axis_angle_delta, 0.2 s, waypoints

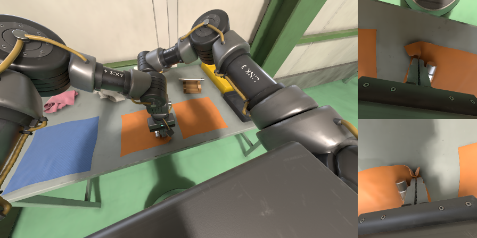R 584 -88 14, 0 -1 -100, -10 -100 1, 2. L 432 -72 15, 0 0 -100, 9 100 0, 2. Base. Head -22 52. Camera 120 -28 523, 57 -23 -79, -37 -93 0

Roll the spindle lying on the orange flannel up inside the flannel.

right position: 0.0 0.2 0.6; rotation: 0.65 -0.47 -0.60 0.1; gripper: 0.0
left position: 0.0 0.2 0.6; gripper: 0.0
base: 0.0 0.0 0.0
